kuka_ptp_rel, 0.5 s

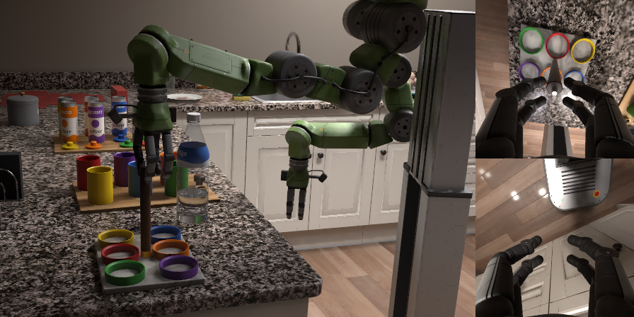R joints 1 -34 6 116 146 106 63, 246 -199 809, 0 0 -100, 12 99 0, 40, tips 18 -28 147, 18 28 146, -18 28 146, -18 -28 146. L joints 24 32 59 16 51 -136 145, 594 423 1111, 0 0 -100, 46 -89 0, 27, tips 18 21 146, 18 -22 147, -18 -22 147, -18 22 147. Torso joints 827. Base. Camera 388 1614 1471, 3 -96 -26, -100 -3 3

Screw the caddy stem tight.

R: GRIP(40.2)
L: PTP_REL {A1 0.89, A2 -0.06, A3 -2.86, A4 4.48, A5 1.89, A6 -2.47, A7 -23.47}
L: GRIP(10.8)
L: SET_thumb({thumb_x 0.0, thumb_y -3.2, thumb_z -2.4})
L: SET_index({index_x 0.0, index_y 9.0, index_z -4.5})
L: SET_middle({middle_x 0.0, middle_y 9.0, middle_z -4.2})
L: SET_ring({ring_x 0.0, ring_y -8.4, ring_z -4.2})
